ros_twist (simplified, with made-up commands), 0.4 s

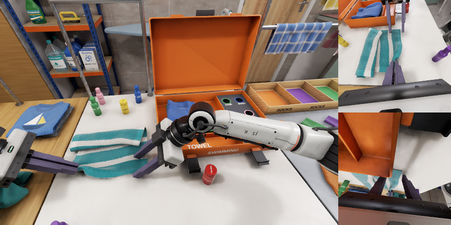R 412 67 820, -1 68 -74, -100 -3 -1, 55. L 409 261 833, 12 -65 -75, -99 -17 -1, 5. Base. Head -5 42. Camera 153 -7 1267, 74 -7 -67, -9 -100 0

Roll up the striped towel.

right_twist: {linear: {x: 0.014, y: 0.001, z: 0.002}, angular: {x: -0.01, y: 0.01, z: 0.00}}
right_gripper: {position: 0.034}
left_twist: {linear: {x: 0.000, y: 0.000, z: 0.000}, angular: {x: 0.00, y: 0.00, z: 0.00}}
left_gripper: {position: 0.000}
cmd_vel: {linear: {x: 0.000, y: 0.000}, angular: {z: 0.000}}
head: {pan: 0.00, tilt: 0.00}
